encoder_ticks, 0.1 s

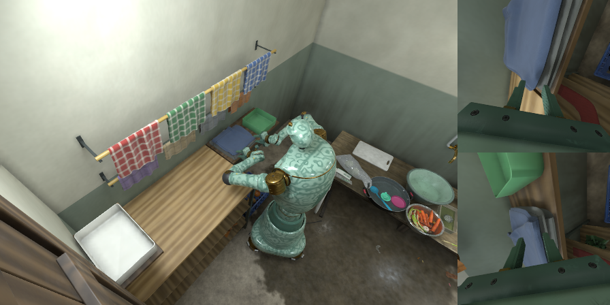R joints 76 52 -102 129 27 -90 35, 510 -195 875, 83 1 -55, -55 1 -83, 37. L joints 72 18 -97 114 43 -116 46, 506 21 873, 83 -1 -56, -56 0 -83, 34. Torso joints 285. Base. Camera -186 984 2275, 41 -50 -76, -74 -67 4
2912,2634,887,3511,2355,1019,2442,37,2866,2253,948,3341,2539,729,2567,34,285,0,0,2048

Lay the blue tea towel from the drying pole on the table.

2919,2644,899,3545,2394,990,2439,37,2860,2254,972,3371,2577,684,2573,38,285,0,0,2048
